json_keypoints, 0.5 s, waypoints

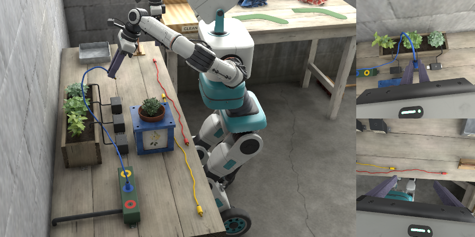R 340 -154 247, 0 0 -100, 0 -100 0, 128. L 549 220 273, 47 2 -88, 12 -99 4, 15. Base. Camera 453 1663 1084, -10 -80 -59, -99 12 1
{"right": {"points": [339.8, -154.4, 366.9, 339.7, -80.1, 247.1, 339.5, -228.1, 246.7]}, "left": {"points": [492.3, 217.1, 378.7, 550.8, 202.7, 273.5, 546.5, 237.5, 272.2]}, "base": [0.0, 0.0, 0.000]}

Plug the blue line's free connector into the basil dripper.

{"right": {"points": [339.6, -154.7, 367.2, 339.5, -80.5, 247.3, 339.4, -228.5, 247.1]}, "left": {"points": [475.8, 364.1, 374.1, 542.1, 319.6, 283.9, 549.4, 338.2, 282.3]}, "base": [-0.3, -0.1, 0.000]}
